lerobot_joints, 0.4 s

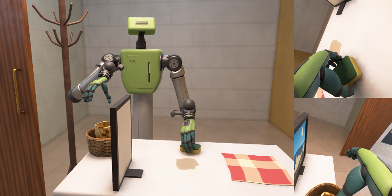R joints 51 27 -46 119 12 -102 77, 577 -113 1076, 34 16 -93, 88 -42 24, 96, tips 15 -21 118, 21 115 119, 4 115 120, -12 116 116, -28 111 97. L joints -4 15 7 116 16 -74 -26, 469 328 825, 9 28 -95, -94 35 1, 76, tips 15 -3 125, 21 -93 126, 4 -95 125, -12 -94 122, -28 -95 107. Camera 1623 281 1305, -97 -15 -19, -15 99 -1
{"right_j1.pos": 50.6, "right_j2.pos": 27.0, "right_j3.pos": -46.2, "right_j4.pos": 118.8, "right_j5.pos": 12.1, "right_j6.pos": -101.8, "right_j7.pos": 77.0, "right_grip.pos": 100, "right_thumb_x.pos": 14.7, "right_thumb_y.pos": -20.7, "right_thumb_z.pos": 117.8, "right_index_x.pos": 20.7, "right_index_y.pos": 114.8, "right_index_z.pos": 118.6, "right_middle_x.pos": 3.9, "right_middle_y.pos": 115.3, "right_middle_z.pos": 120.2, "right_ring_x.pos": -12.2, "right_ring_y.pos": 115.8, "right_ring_z.pos": 116.4, "right_little_x.pos": -27.9, "right_little_y.pos": 111.4, "right_little_z.pos": 97.2, "left_j1.pos": -3.7, "left_j2.pos": 15.0, "left_j3.pos": 7.4, "left_j4.pos": 116.4, "left_j5.pos": 15.6, "left_j6.pos": -73.8, "left_j7.pos": -26.1, "left_grip.pos": 80, "left_thumb_x.pos": 15.2, "left_thumb_y.pos": -2.6, "left_thumb_z.pos": 124.8, "left_index_x.pos": 21.0, "left_index_y.pos": -93.0, "left_index_z.pos": 125.8, "left_middle_x.pos": 4.0, "left_middle_y.pos": -94.8, "left_middle_z.pos": 125.3, "left_ring_x.pos": -12.5, "left_ring_y.pos": -94.2, "left_ring_z.pos": 121.5, "left_little_x.pos": -28.1, "left_little_y.pos": -95.1, "left_little_z.pos": 106.7}

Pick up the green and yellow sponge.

{"right_j1.pos": 50.6, "right_j2.pos": 27.0, "right_j3.pos": -46.2, "right_j4.pos": 118.8, "right_j5.pos": 12.1, "right_j6.pos": -101.8, "right_j7.pos": 77.0, "right_grip.pos": 100, "right_thumb_x.pos": 14.6, "right_thumb_y.pos": -20.9, "right_thumb_z.pos": 117.7, "right_index_x.pos": 20.7, "right_index_y.pos": 114.7, "right_index_z.pos": 118.7, "right_middle_x.pos": 4.2, "right_middle_y.pos": 114.7, "right_middle_z.pos": 120.5, "right_ring_x.pos": -12.6, "right_ring_y.pos": 115.3, "right_ring_z.pos": 116.8, "right_little_x.pos": -28.4, "right_little_y.pos": 112.7, "right_little_z.pos": 95.5, "left_j1.pos": -4.1, "left_j2.pos": 14.9, "left_j3.pos": 7.3, "left_j4.pos": 115.3, "left_j5.pos": 15.5, "left_j6.pos": -72.3, "left_j7.pos": -26.4, "left_grip.pos": 81, "left_thumb_x.pos": 15.2, "left_thumb_y.pos": 0.1, "left_thumb_z.pos": 124.9, "left_index_x.pos": 21.0, "left_index_y.pos": -93.1, "left_index_z.pos": 125.9, "left_middle_x.pos": 4.1, "left_middle_y.pos": -93.1, "left_middle_z.pos": 125.3, "left_ring_x.pos": -12.5, "left_ring_y.pos": -93.7, "left_ring_z.pos": 121.6, "left_little_x.pos": -27.1, "left_little_y.pos": -93.0, "left_little_z.pos": 107.7}
